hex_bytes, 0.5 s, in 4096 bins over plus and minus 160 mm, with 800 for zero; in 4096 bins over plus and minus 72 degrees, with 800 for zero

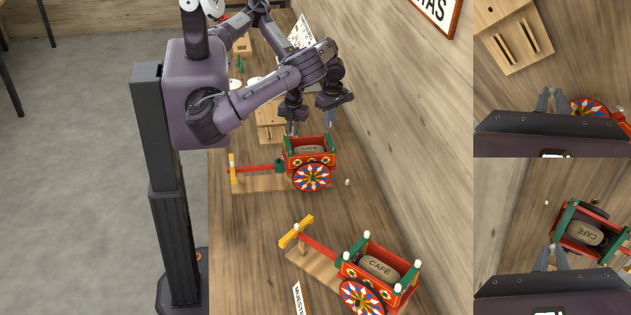R 284 923 1354, 0 100 0, -83 0 -55, 14. L 167 1042 1472, 0 100 0, 90 0 -44, 15. Base. Camera 1153, -3 62 78, 100 5 0

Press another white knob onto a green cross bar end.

7EA82383B7FD8017F2FFF800800800800800800FFF800800800
